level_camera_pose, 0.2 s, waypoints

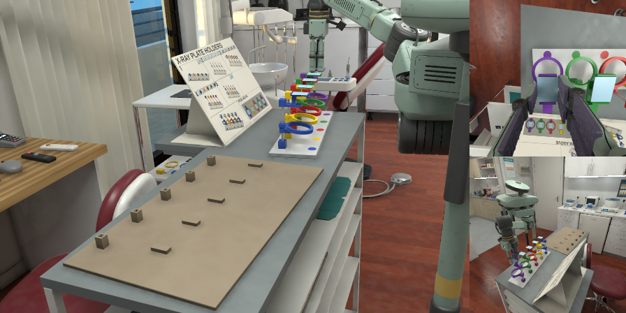R 253 287 1505, -3 100 1, -31 0 -95, 30. Base. Camera 468, -3 37 93, 100 7 0
R563572626497600501469500405030 B500500500

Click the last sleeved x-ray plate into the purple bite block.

R563572626497600501469500405046
